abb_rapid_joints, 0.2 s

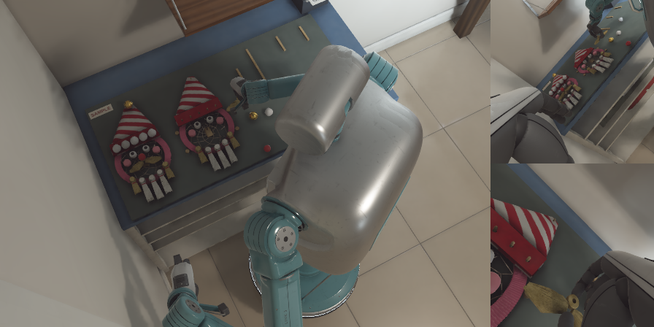R joints 22 29 -46 107 -3 -90 76, 445 -212 51, -1 -1 -100, 86 -51 0, 12, tips 17 27 107, 17 65 108, 6 44 65. L joints -41 34 77 140 102 -98 -37, 179 410 281, 0 0 -100, -77 64 0, 96, tips 15 12 123, 21 -106 124, 4 -106 125. Torso joints 368. Base. Camera -78 497 1553, 23 -32 -92, -84 -55 -2
T_ROB_R: MoveAbsJ [22.4,29.2,-45.7,107.4,-3.0,-90.0,76.4], vmax, fine, tool0;
T_ROB_R: g_MoveTo 12.4;
T_ROB_R: Set_thumb [17.2,26.9,106.9];
T_ROB_R: Set_index [17.5,65.0,107.5];
T_ROB_R: Set_middle [6.3,43.6,65.1];
T_ROB_L: MoveAbsJ [-40.8,33.5,77.4,139.7,101.5,-98.2,-37.0], vmax, fine, tool0;
T_ROB_L: g_MoveTo 96.0;
T_ROB_L: Set_thumb [15.2,12.0,123.1];
T_ROB_L: Set_index [21.2,-105.7,124.2];
T_ROB_L: Set_middle [4.1,-106.2,125.3];
Set_torso [368.4];
Set_base [0.0,0.0,0.0];

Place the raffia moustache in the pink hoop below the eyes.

T_ROB_R: MoveAbsJ [26.9,20.4,-50.0,100.9,-6.3,-92.7,77.3], vmax, fine, tool0;
T_ROB_R: g_MoveTo 0.0;
T_ROB_R: Set_thumb [17.0,28.4,105.5];
T_ROB_R: Set_index [17.5,61.7,106.4];
T_ROB_R: Set_middle [6.3,43.6,65.0];
T_ROB_L: MoveAbsJ [-40.8,33.6,77.5,139.7,101.7,-98.3,-36.9], vmax, fine, tool0;
